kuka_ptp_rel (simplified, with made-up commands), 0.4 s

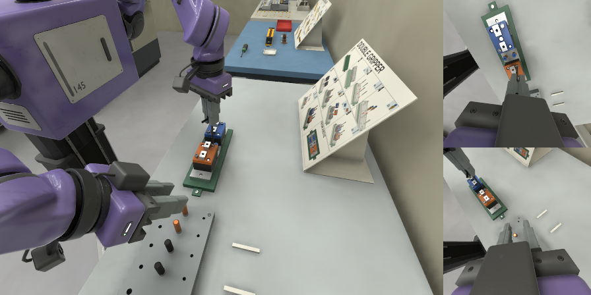R joints 151 95 32 126 -49 -67 -17, 450 -249 187, 33 63 -71, 88 -47 -1, 26. L joints 152 -10 35 101 4 -60 122, 437 4 169, 1 3 -100, 89 -46 0, 4. Torso joints 772. Base. Camera 580 -408 471, -20 71 -68, 96 27 0

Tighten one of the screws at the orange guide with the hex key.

R: PTP_REL {A1 -0.01, A2 -0.07, A3 -0.04, A4 -0.08, A5 0.06, A6 0.05, A7 -0.10}
L: PTP_REL {A1 -0.59, A2 -0.46, A3 -0.25, A4 -0.05, A5 -0.23, A6 0.82, A7 -0.25}
L: GRIP(0.0)
